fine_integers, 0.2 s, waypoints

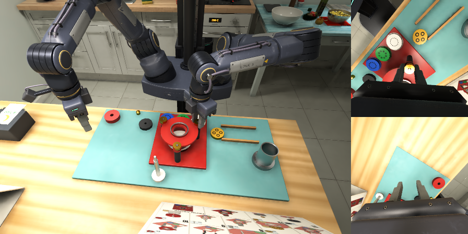R 548 -283 1042, 0 0 -100, -81 -58 0, 37. L 451 69 976, 0 0 -100, 75 66 0, 25. Base. Camera 912 59 1495, -67 -10 -73, -12 99 -3
54824,-28294,104231,27952,-14311,19,3707,45130,6924,97573,-12894,-28643,12,2505,0,0,0

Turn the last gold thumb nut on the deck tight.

54831,-28295,104224,27946,-14309,20,3707,45119,6973,97530,-13093,-28535,7,3704,-7,-8,1
